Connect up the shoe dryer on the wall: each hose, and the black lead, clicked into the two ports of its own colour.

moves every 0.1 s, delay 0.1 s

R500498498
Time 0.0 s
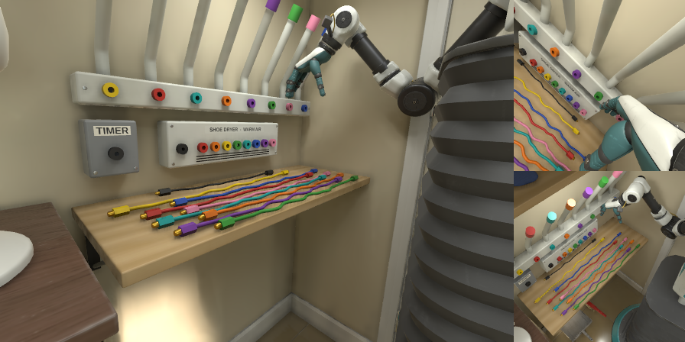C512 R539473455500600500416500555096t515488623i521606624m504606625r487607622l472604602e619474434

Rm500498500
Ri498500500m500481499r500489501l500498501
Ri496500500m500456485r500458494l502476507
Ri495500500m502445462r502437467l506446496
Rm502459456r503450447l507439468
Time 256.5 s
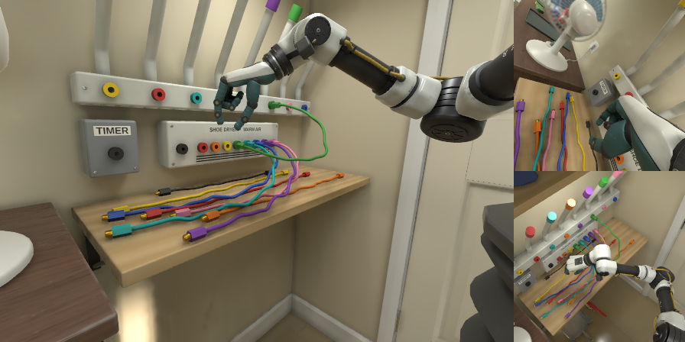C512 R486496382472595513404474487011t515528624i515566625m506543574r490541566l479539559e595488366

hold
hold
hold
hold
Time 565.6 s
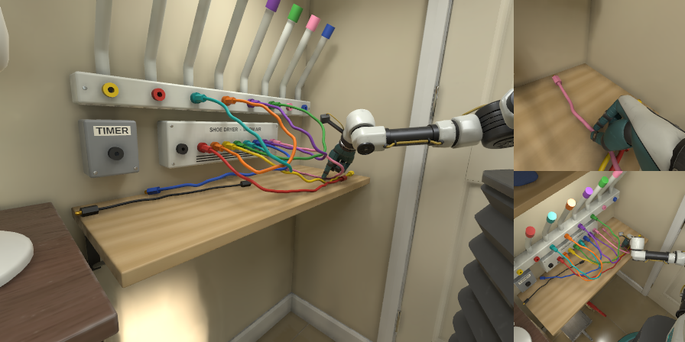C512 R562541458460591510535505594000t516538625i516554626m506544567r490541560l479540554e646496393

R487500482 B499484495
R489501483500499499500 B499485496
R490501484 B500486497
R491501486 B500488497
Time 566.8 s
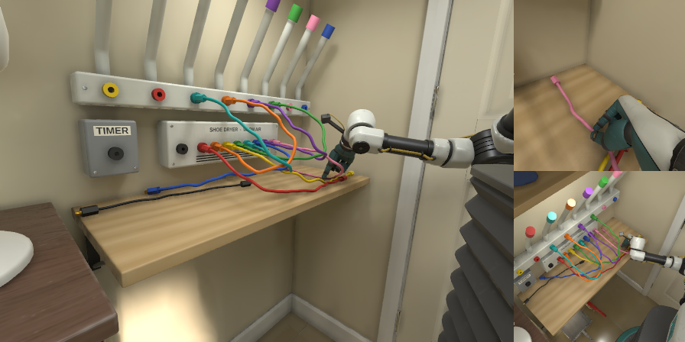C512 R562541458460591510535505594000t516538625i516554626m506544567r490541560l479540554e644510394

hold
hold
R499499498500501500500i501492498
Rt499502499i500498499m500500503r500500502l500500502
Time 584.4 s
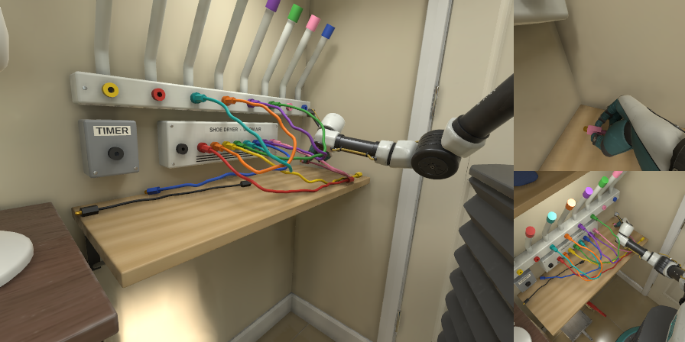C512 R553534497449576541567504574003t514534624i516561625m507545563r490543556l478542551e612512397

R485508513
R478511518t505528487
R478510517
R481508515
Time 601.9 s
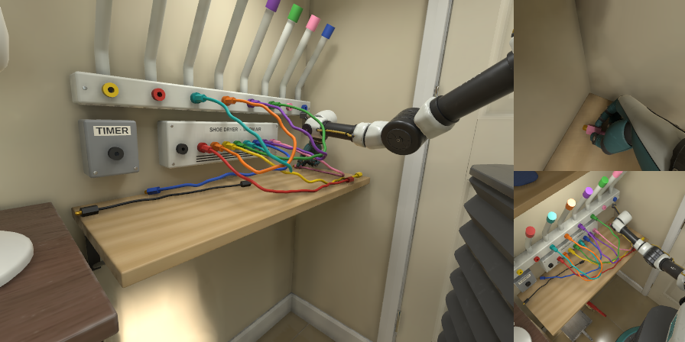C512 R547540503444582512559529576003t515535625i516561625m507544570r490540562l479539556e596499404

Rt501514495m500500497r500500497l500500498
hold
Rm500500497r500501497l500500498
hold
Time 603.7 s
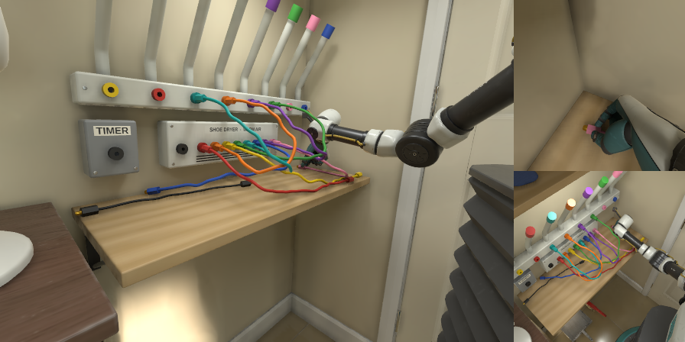C512 R552538495451585521561516578000t515538623i516559625m507545563r490543556l478542551e608508400

R505494491504500497500t502518493i503481492m500501499r500501499
R502496496502500499500t502512496i502487495
hold
Rm500500501
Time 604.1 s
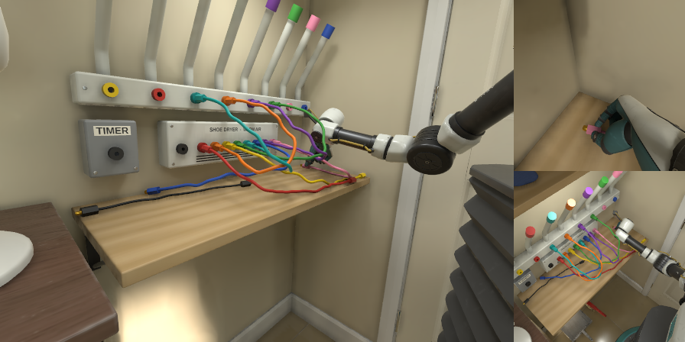C512 R554537493454585524561511578001t515537624i516559625m507546562r490544555l478542550e611510399

Rt502514495
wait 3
R500498498
hold
hold
R499501503501500501500
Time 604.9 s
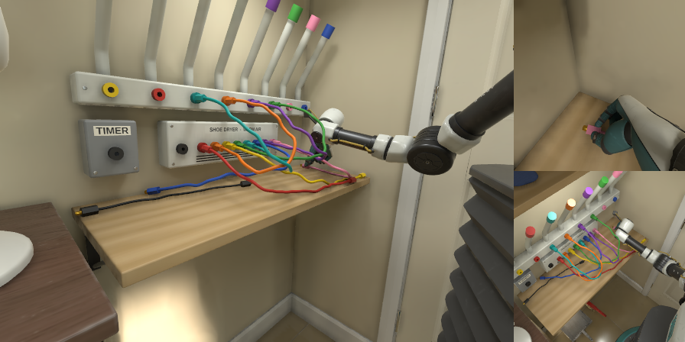C512 R554537493453585524561512578000t515537624i516559625m507545563r490544555l478542550e611510399

R498504508501499502500
R497505510501499502500
R497504509501500502500
hold
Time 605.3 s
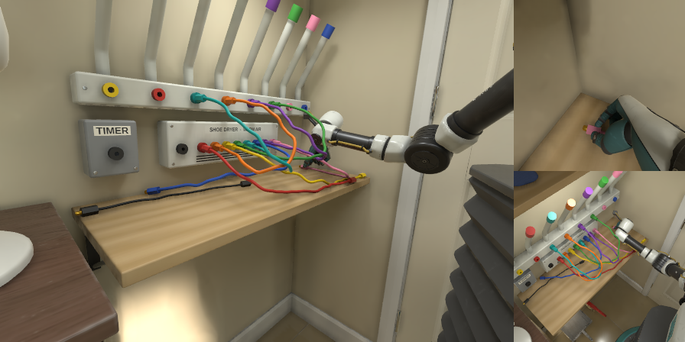C512 R552540497451584525560512579001t516537624i516559625m507545563r490544555l478542550e608509399

R499499501501500501500
hold
hold
R501499499t501511497i501490497
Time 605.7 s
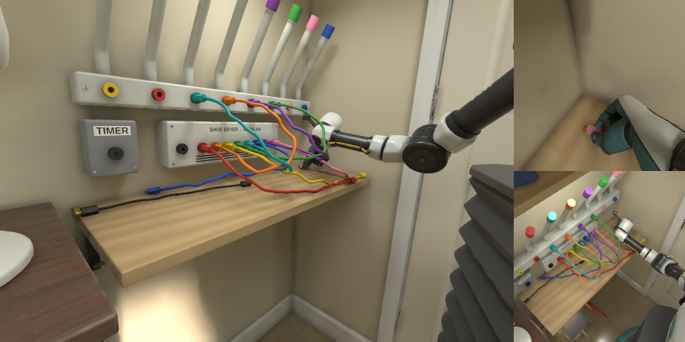C512 R552540497451583525560512579000t516537624i516559625m507545563r490544555l478542550e608509399

Rt500504499i500497499
Rt500499500i500501500
Rt500497500i500503500
Rt500495500i500505500
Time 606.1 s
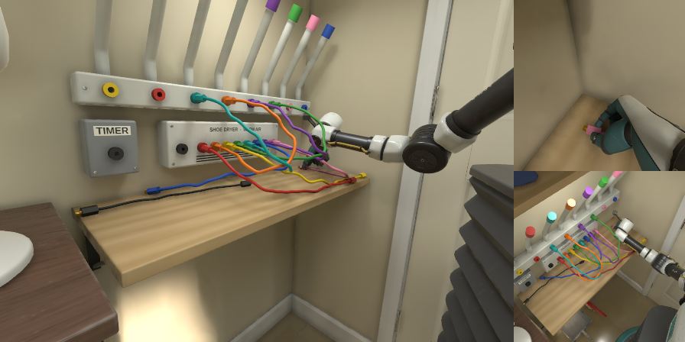C512 R552540497451583525560512579004t515534624i516561625m507546563r490544555l478542550e608509399

Rt500492500i500507501m500498503r500498504l501499504
Rt500492500m500497505r500496505l500499503
Rt500496500i500501500m499498508r500499505l501498506
Ri499499500m499499507r500499503l500499502
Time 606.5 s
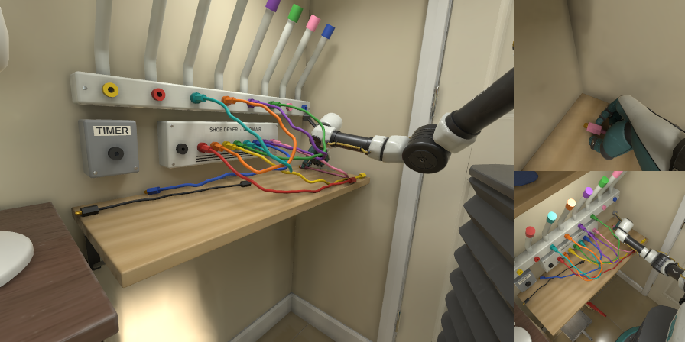C512 R552540497451583525560512579013t515526624i516567625m506543569r490541561l478540555e608509399

R501498499501500501500i499499500m500501506l501498503
R501500499r500500502l501499503
R501502498502500502500m500501502r500500502
R501502498502501502500r500500502
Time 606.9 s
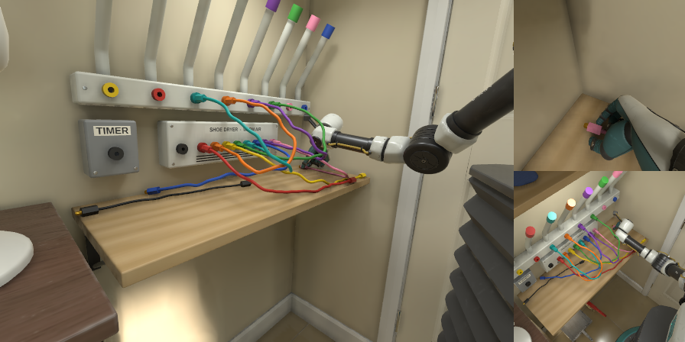C512 R552541497449582526560512579013t515527624i515567626m507543574r490541563l479539558e609509399

Rr500500502l500500501
R500501498500500501500r500500502
Rr500500502
hold
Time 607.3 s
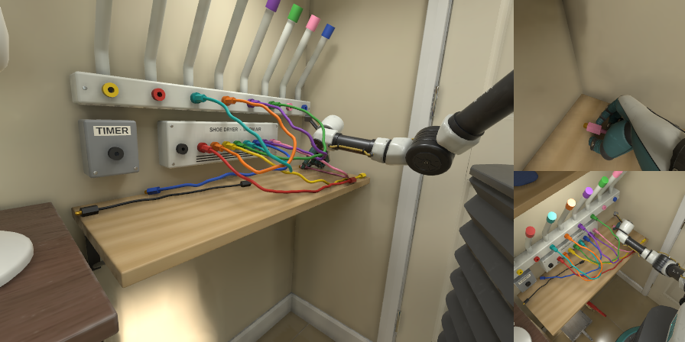C512 R552541497449581527560511579013t515527624i515567625m506543574r490540566l479539559e610510399

hold
R500501499503500498500
R500501500507500496500
R500502501511500494500i499501500
R501501502512500493500
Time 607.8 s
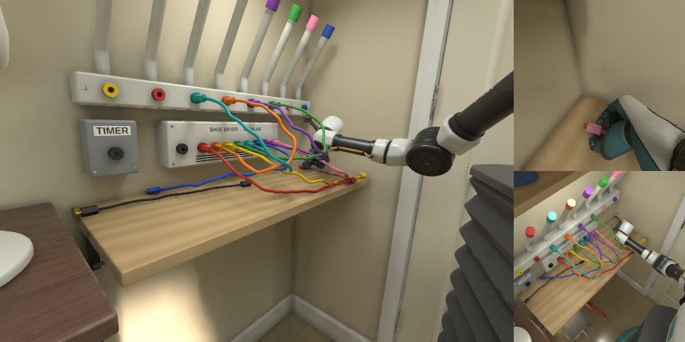C512 R553541498451581532560505579013t515527624i515565625m506543574r490540566l479539559e609511397

R501500502511500494500
R501499501510500495500t499500500
R501500501508500496500t498501500
R501500500505500497500
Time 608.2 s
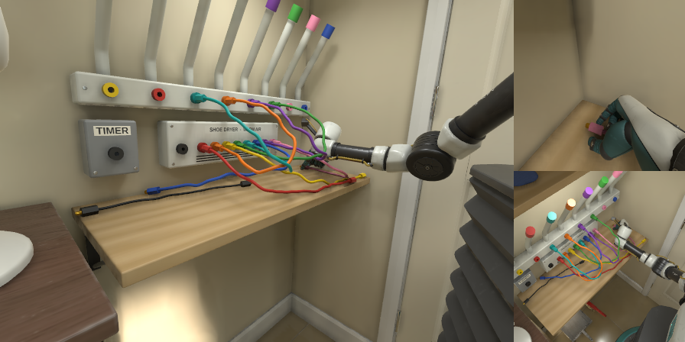C512 R553541499457580543560490579014t517526624i515567625m506544574r490540566l479539559e608514395

R501500500503500498500t497501500
hold
hold
hold
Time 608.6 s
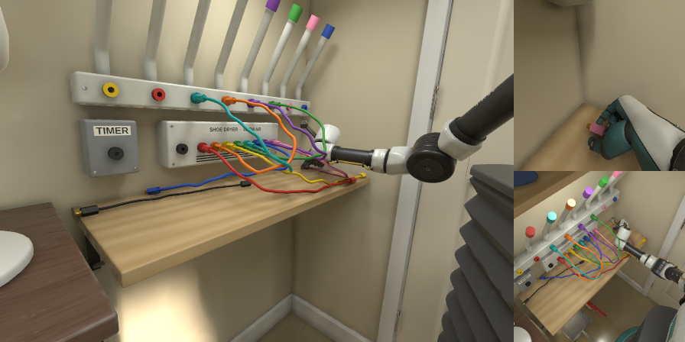C512 R553541500459579545560486579014t516526625i515567625m506544574r490540566l479539559e608514394

R502501498t498506500i501495500
hold
Rt498506500i500495500
Rt498505500i500501500
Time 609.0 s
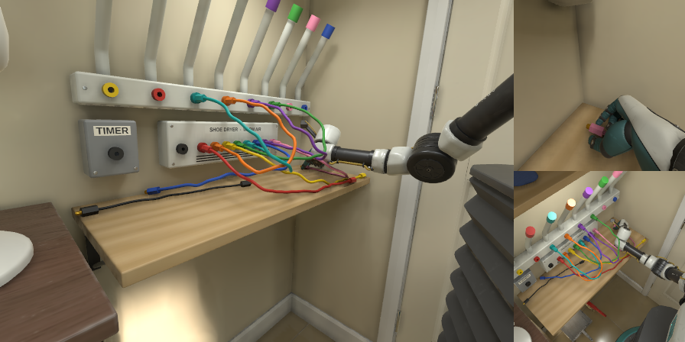C512 R553541500459579546560486579007t517531625i515563626m506544574r490540566l479539559e608514394

R501501499t498505500
Rt498505500
Rt498502499i500495499
Rt499506498i501490498m500500498r500500499l500501499
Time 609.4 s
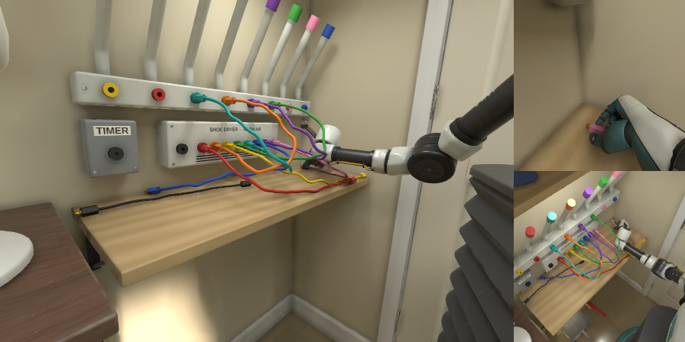C512 R553541499459579546560486579005t517535625i515565626m506544574r490540566l479539559e608514394

R502501500499500500500t499510496i502486496m500500497r500500497l501501497
R503501500498500501500t499511496m500500497
R503500501497500501500t499511496m500500497r500500497l501501497
R503500501497501501500i501490497m500500497r500500497l500500498
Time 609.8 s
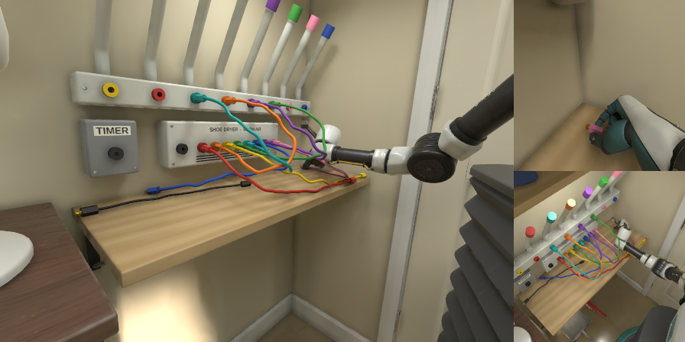C512 R553541500458579544560488579004t517534624i516561625m506544571r490540563l479540556e608514395

R503500501498501501500m500500497l500500498
R504501501498500501500m500500497r500500497l500500498
hold
R503501500499500500500m500500497r500501497l500501498
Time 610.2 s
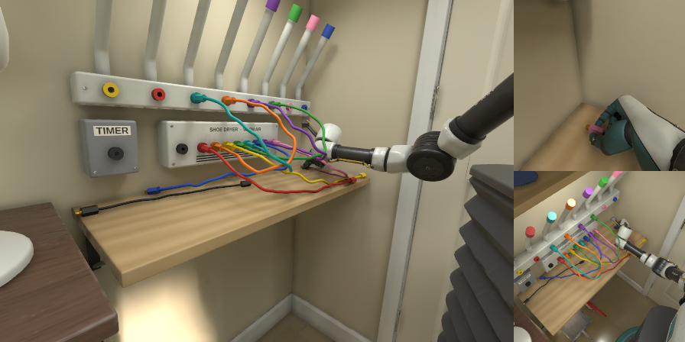C512 R554541500456579543560490579004t517533624i516561625m507544567r490540560l479540554e609513396

hold
Rm500500497r500501498l500501498
hold
Rt500506499i501495499m500500499
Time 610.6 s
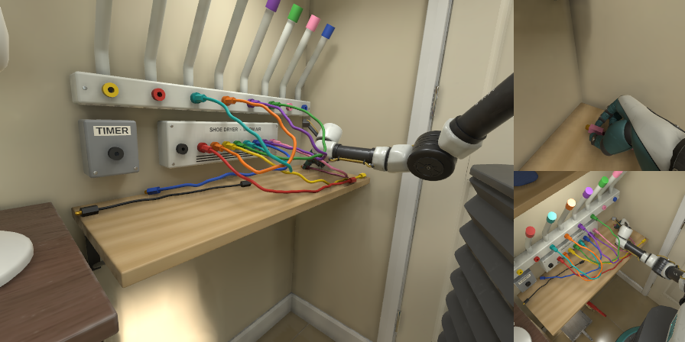C512 R554541501456579542560491579004t517533624i516561625m507544564r490541557l478541551e609513396

R503500499501500499500t500499500i500499500m500500501r500500501l500500501
R504500498502500498500t500498500i500502500
R505500498502500498500t500496500i500504500
R504499498502500498500i500504500m500500501
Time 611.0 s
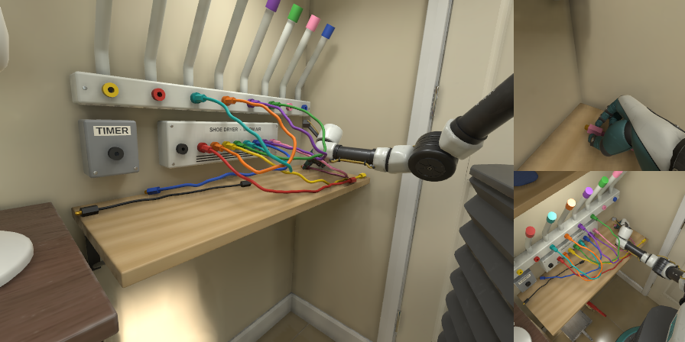C512 R555541500458579544560488579009t519530625i516564625m507544565r490541558l478541552e610513395

R504498498502500498500
Rt497498500i499500500
Ri500499500
Rt496498500
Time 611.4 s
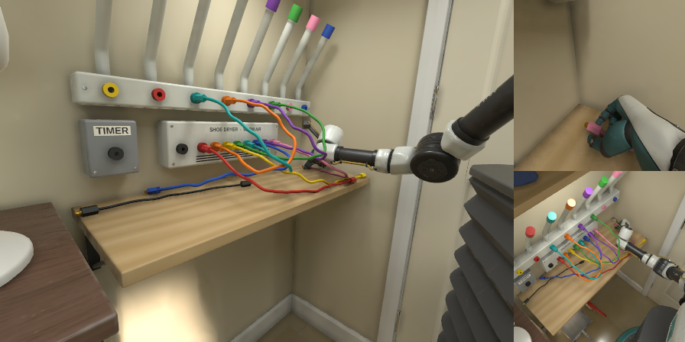C512 R556541500459579545560486579010t519529625i516565625m507544565r490541558l478541552e610514395

hold
hold
Rt496498500
hold
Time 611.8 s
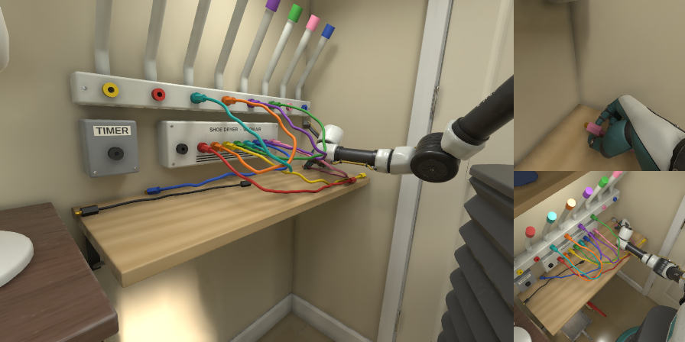C512 R556541500459579545560486579010t518529624i516565625m507544565r490541558l478541552e610514395

R502499499500502500500t496504500i500496500m500500509r500499508l501498507
R503499501499504501500
R504500502497506502500t497505500
R504500503496507503500t498503500i500498500l500500502
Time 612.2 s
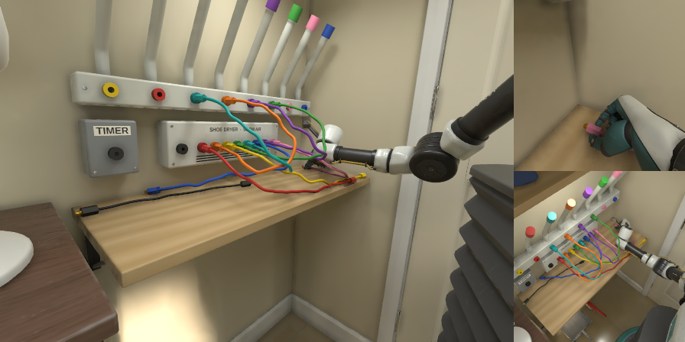C512 R557541501460579546564489576007t517531625i516562625m507544574r491540566l479539559e609513395

R504500503497506503500t498505499i500497499
R504500503498504502500t499509497i501492498m500500497r500500498l500500498
R504500502498502501500t499512496i501489497r500500497
R503499502498501501500i501490497m500500497l501500497
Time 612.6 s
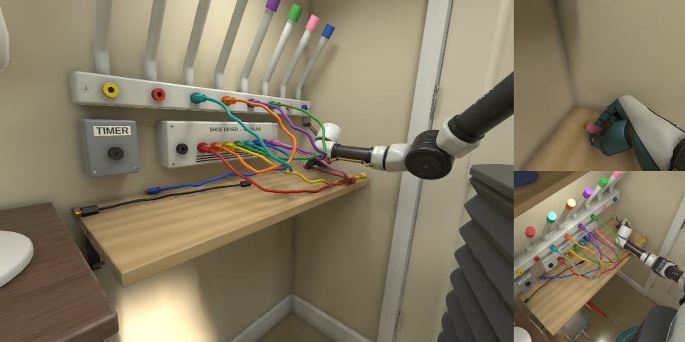C512 R557541502460580545568493573004t517533624i516560625m507544572r491540564l479539558e607512396

R503499502498500501500t499511497i502490497m500500497r500500497l501501497
R503499502498500502500i502490497m500500497r499500497
R503499501m500500497l500500498
Rm500500497r500500497l500500498
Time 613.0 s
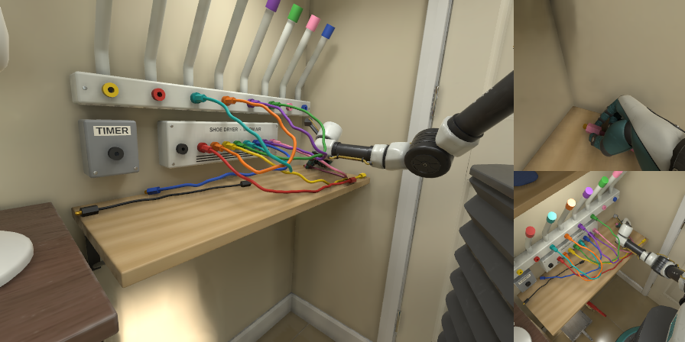C512 R558541503458580543568496573004t517533624i516560625m507544568r490540561l479540555e608511397

hold
Rm500500497r500501497l500501498
hold
Rt499515495i502487495m500500497l500501499
Rt501527489i504476489m500500499r500502499
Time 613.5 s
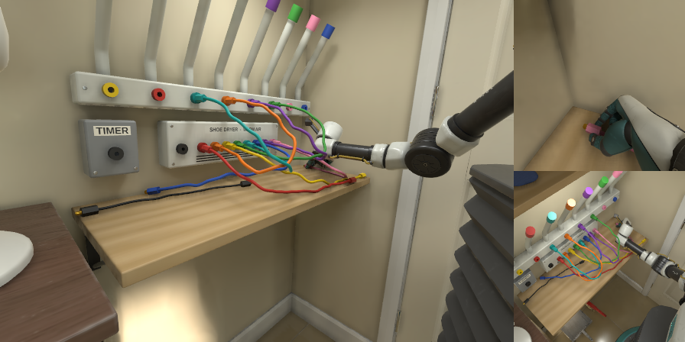C512 R558541503458580543568496573004t517533624i516560625m507544564r490541557l478541552e608511397

Rt503537481i507466481
R501499499m500501500l500501499
R501498499i507466481m500501499
R501493499r499500499
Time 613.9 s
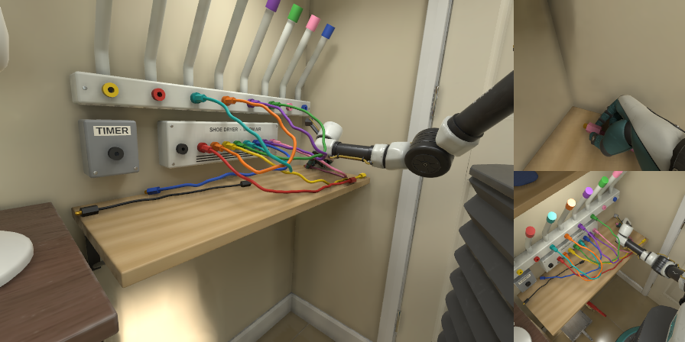C512 R558541503458580543568496573003t518534624i516560625m507545564r490543557l478542551e608511397

R501489499
R500488499t501532485i506468483
Rt500525490i505474489m500500499r500501499l500500499
Rt499517494i503482493m500500498r500501498
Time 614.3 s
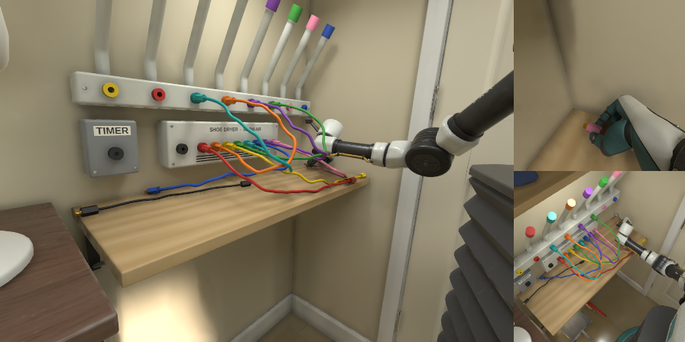C512 R558539503458580543568496573003t517535624i516560625m507545563r490543556l478542551e609511398

Rt499516495i503483494m500500499r500501499
Ri503482493
hold
hold
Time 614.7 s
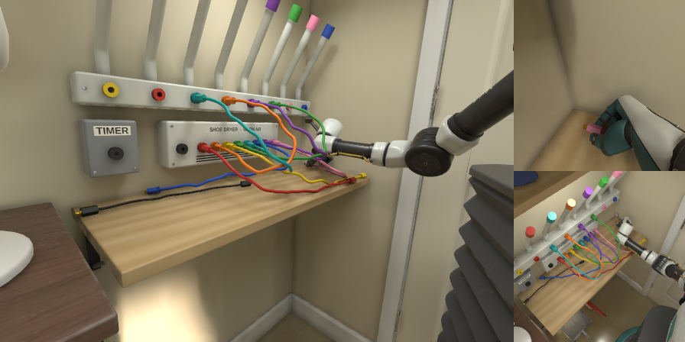C512 R558539503458580543568496573004t516534624i516560625m507545562r490544555l478542550e609511398

R500481497
R500464496500500499500
R500447494501500498500t502519493i504481492m499500501r500500501l501500501
R500444491501500496500t502517494i503483493
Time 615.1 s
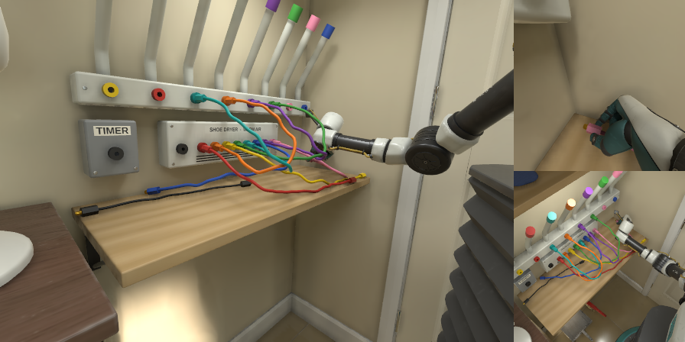C512 R558526502459580544568495573004t516534624i517560625m506545562r490543556l478542551e610509400

R499442485502500495500
R497443480502500494500
R495445474503500492500
R494447470503500491500t503521492i504479492
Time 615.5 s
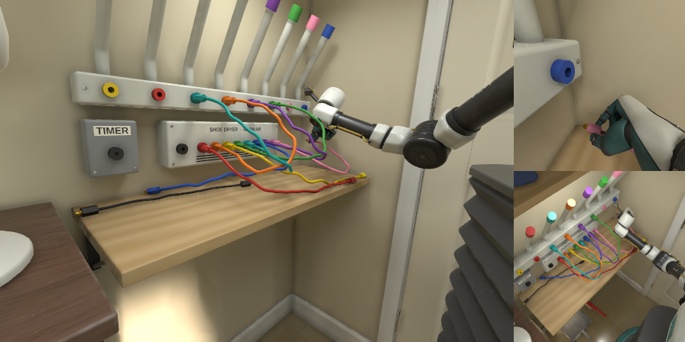C512 R557508496465582546567488573004t516534624i516560625m506545562r490543556l478542551e608506402

R491450466503500490500t503525490i504476489
R489452465503500490500t504528488i505472487
R482456464503500490500t504531486i503469484
R476461464503500491500t506534483i503466481
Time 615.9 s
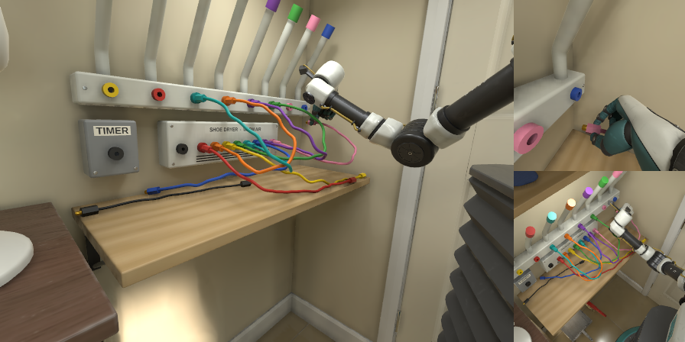C512 R552489482477584549565476572003t516534624i516560625m506545563r490543556l478542551e597505400

R469469469503500492500t506536481i506465480
R467475477502500494500t506536482
R472484488501500496500
R481491496
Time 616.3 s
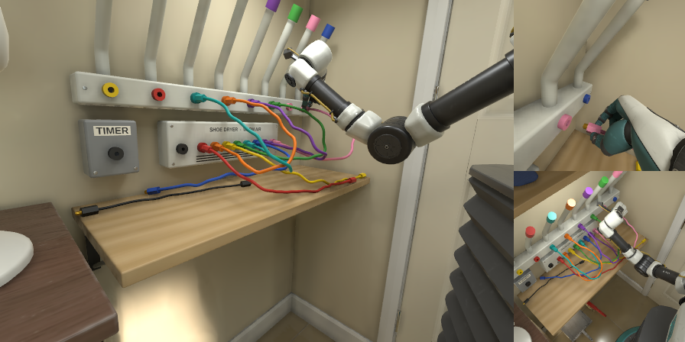C512 R541481475483584551563469572003t516535624i516560625m506545563r490543556l478542551e579502393

R491497500t505532484i506467483r500500499
Rt504525489i504474488m500500499l500500499
Rt504517494i503482493
Rt503516495i502483494
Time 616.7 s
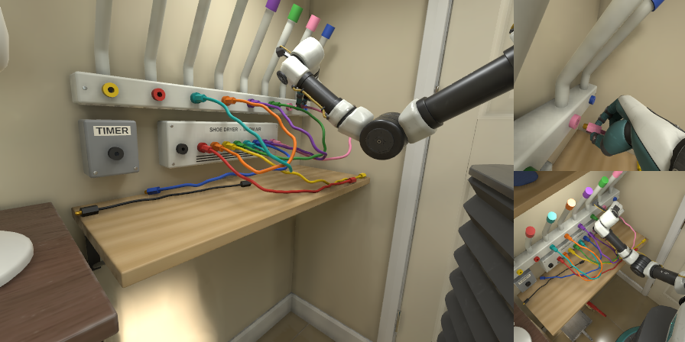C512 R540481476483584551563469572003t517534624i517560625m506545562r490543555l478542550e577501392

hold
R500498499m500500501
hold
hold
hold
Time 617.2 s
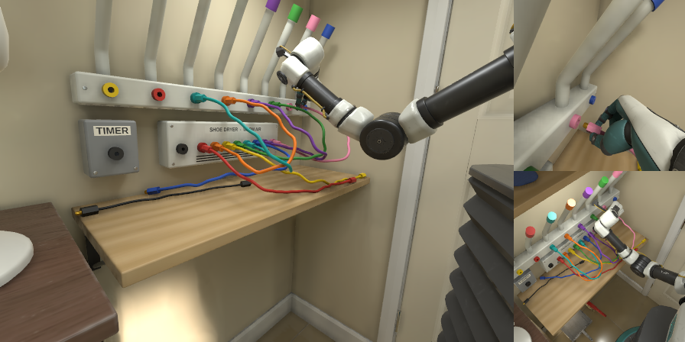C512 R539481476483584551563469572004t517534624i516560625m506545562r490543555l478542550e577501392

R499499500501500501500t503519493i503481493l500500501
R497500502503501501500
R496502503i503480492
R496501502502501500500l501500500
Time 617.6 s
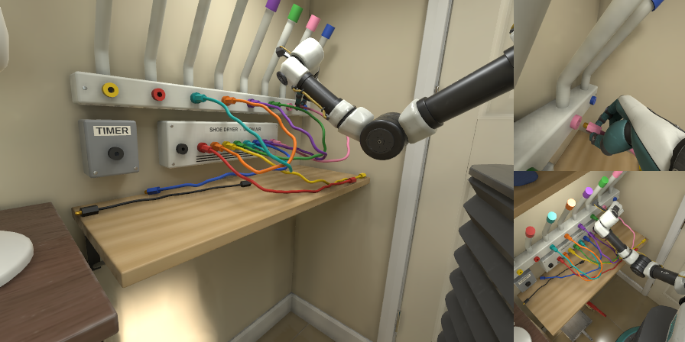C512 R538482477483583553563468570003t517534624i515560625m506545562r490543555l478542551e577501392

R496499502
R497498502501501501500
R496498502
R496498502
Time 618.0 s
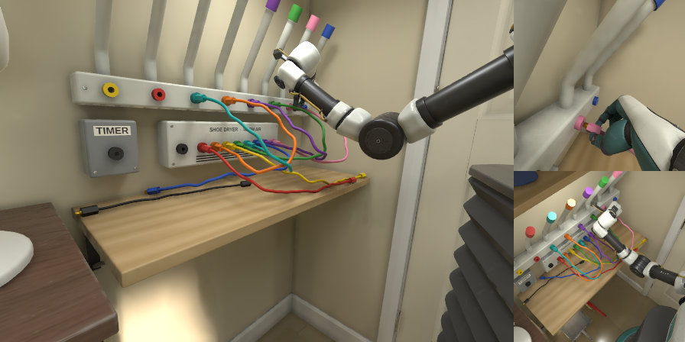C512 R537482478483582554564468569003t516534624i515560625m506545562r490543555l478542551e576501392

R495498502t504523491i505476490
Rt505527488i505472487
R497500501500499500500t507531485i507469484
Rt508534482i508465481
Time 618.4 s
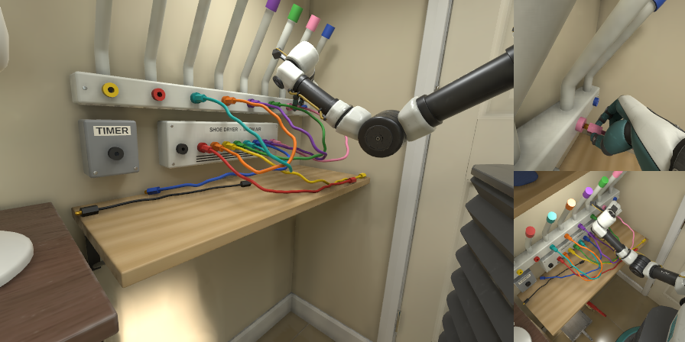C512 R537482479483582554565468569003t515535624i516561625m506545562r490543555l478542551e575500392

Rt508537480i509462478
Rt508539478i509460476
R498499500
R499499499
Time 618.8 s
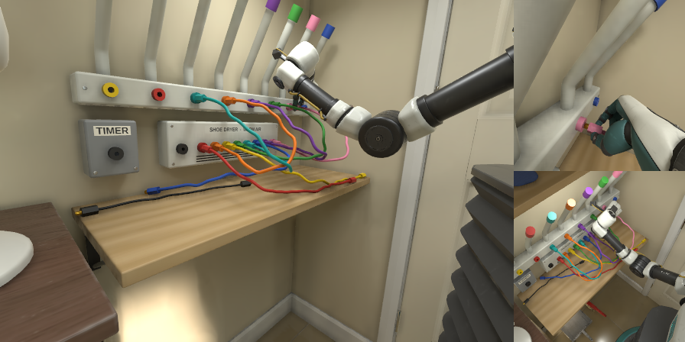C512 R537482479483582554564468569002t515536624i515561625m506545562r490543555l478542551e575500392

R500499498
R501498498
R500497498
R499496499
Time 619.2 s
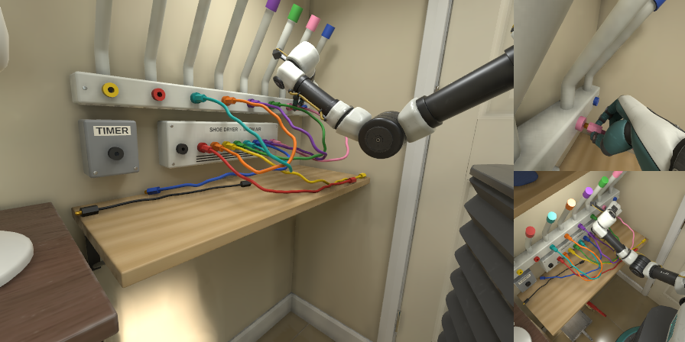C512 R537482478483582554564468570002t516536624i515561625m506545562r490543555l478542551e575501392

R498496500
R497497501
hold
R496498502
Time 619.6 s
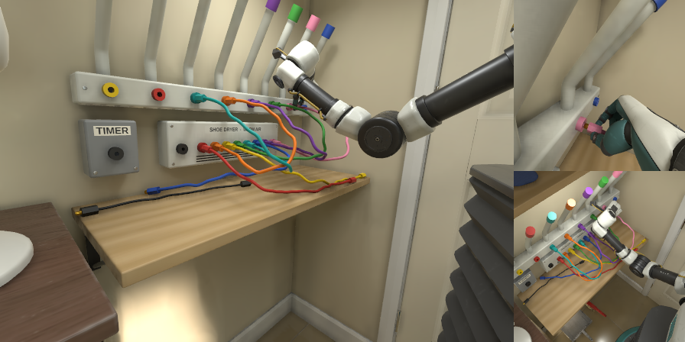C512 R537482478483582554564468570002t516536623i515561625m506545562r490543555l478542551e575500392

R496498502
hold
R496498501
Rt510538479
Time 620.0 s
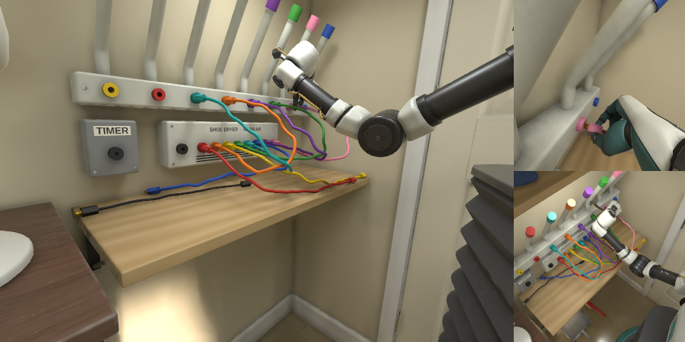C512 R537482479483582554564468569002t515536623i515561625m506545562r490543555l478542551e575500392

hold
hold
R498498500
R499498499
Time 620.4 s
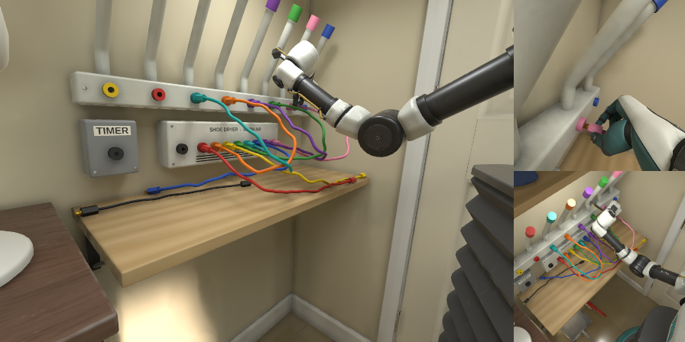C512 R537482478483582554564468569002t515536623i515561625m506545562r490543555l478542551e575500392

R501498498
R501498497
R501498497
hold
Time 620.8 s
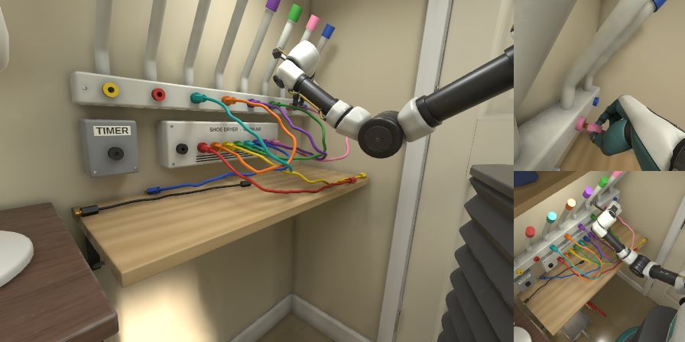C512 R537482478483582554564468570002t517536624i515561625m506545562r490543555l478542551e575501391

R501497498
hold
hold
Rt504537479
